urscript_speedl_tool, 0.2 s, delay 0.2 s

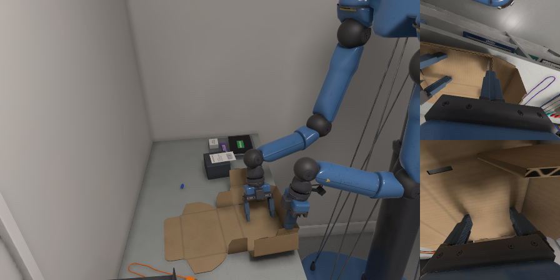R 125 866 929, 6 92 -38, 99 0 16, 84. L 205 793 798, -20 98 -3, 15 0 -99, 0. Base. Camera 885, -4 49 87, 100 8 0

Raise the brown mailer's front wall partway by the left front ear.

speedl(in_tool([0.000, 0.000, 0.000, 0.00, 0.00, 0.00]), a=5) # right
rq_move(27) # right
speedl(in_tool([-0.008, 0.000, -0.069, -0.01, -0.15, 0.00]), a=5) # left
rq_move(255) # left
set_base([0.000, 0.000, 0.00])
